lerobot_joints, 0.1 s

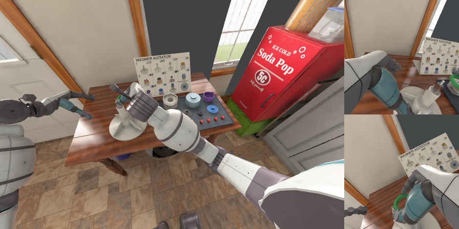R joints 51 13 -40 126 -6 -82 100, 689 86 1006, 46 67 -58, 82 -57 0, 32, tips 21 22 153, 21 95 154, 8 54 87. L joints 43 37 0 108 68 -71 32, 723 267 959, 0 -70 -71, -100 -1 0, 119, tips 21 14 152, 30 -130 154, 6 -130 154. Torso joints 452. Base. Head -17 51. Camera 203 -23 1402, 60 -19 -78, -30 -95 0
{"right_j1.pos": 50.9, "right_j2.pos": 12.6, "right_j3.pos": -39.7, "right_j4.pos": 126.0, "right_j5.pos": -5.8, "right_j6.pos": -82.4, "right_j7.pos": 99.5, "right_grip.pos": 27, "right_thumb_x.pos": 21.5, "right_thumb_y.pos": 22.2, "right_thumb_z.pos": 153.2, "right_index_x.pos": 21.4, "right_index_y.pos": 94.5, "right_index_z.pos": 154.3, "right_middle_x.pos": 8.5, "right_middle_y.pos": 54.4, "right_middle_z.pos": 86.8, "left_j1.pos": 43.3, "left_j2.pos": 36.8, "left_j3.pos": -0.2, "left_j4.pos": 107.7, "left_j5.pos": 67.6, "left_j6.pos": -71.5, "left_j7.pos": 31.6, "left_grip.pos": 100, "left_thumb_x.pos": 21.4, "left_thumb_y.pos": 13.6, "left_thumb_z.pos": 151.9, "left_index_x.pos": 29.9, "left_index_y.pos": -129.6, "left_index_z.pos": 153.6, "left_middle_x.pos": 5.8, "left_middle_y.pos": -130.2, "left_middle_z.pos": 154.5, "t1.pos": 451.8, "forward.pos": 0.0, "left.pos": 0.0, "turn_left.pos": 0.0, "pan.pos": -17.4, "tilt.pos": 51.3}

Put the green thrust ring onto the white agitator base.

{"right_j1.pos": 55.5, "right_j2.pos": 12.6, "right_j3.pos": -43.6, "right_j4.pos": 123.1, "right_j5.pos": -4.7, "right_j6.pos": -82.8, "right_j7.pos": 103.2, "right_grip.pos": 15, "right_thumb_x.pos": 21.1, "right_thumb_y.pos": 25.6, "right_thumb_z.pos": 152.6, "right_index_x.pos": 21.8, "right_index_y.pos": 90.9, "right_index_z.pos": 154.0, "right_middle_x.pos": 8.4, "right_middle_y.pos": 54.4, "right_middle_z.pos": 87.5, "left_j1.pos": 43.2, "left_j2.pos": 36.7, "left_j3.pos": -0.2, "left_j4.pos": 107.8, "left_j5.pos": 67.6, "left_j6.pos": -71.4, "left_j7.pos": 31.6, "left_grip.pos": 100, "left_thumb_x.pos": 21.3, "left_thumb_y.pos": 13.5, "left_thumb_z.pos": 151.9, "left_index_x.pos": 29.9, "left_index_y.pos": -129.6, "left_index_z.pos": 153.6, "left_middle_x.pos": 5.8, "left_middle_y.pos": -130.1, "left_middle_z.pos": 154.5, "t1.pos": 452.1, "forward.pos": 0.0, "left.pos": 0.0, "turn_left.pos": 0.0, "pan.pos": -17.3, "tilt.pos": 51.3}
